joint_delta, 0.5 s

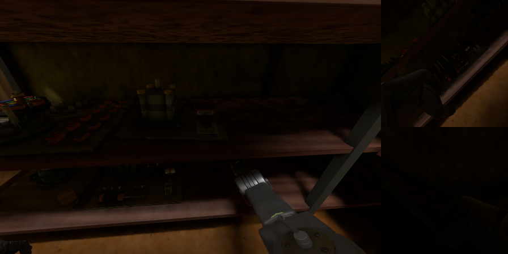R joints 42 38 -2 55 -1 -68 44, 593 -608 190, 6 -12 -99, 48 -87 13, 36, tips 13 16 104, 20 65 105, 5 65 105, -8 34 55, -18 32 50. L joints 125 80 -121 144 69 -47 39, 401 180 347, 14 -10 -98, -81 57 -18, 19, tips 13 -17 104, 13 -62 105, 6 -36 62, -8 -34 55, -18 -33 50. Torso joints 22. Base. Head -34 29. Camera 127 -52 719, 72 -50 -48, -57 -82 0

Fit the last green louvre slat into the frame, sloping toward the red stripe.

R501497498484496516504505t500496500i500501500m500501500r500500500l500500500 L500500500500500500500501t501500500m500500500r500500500l500500499 B500500500
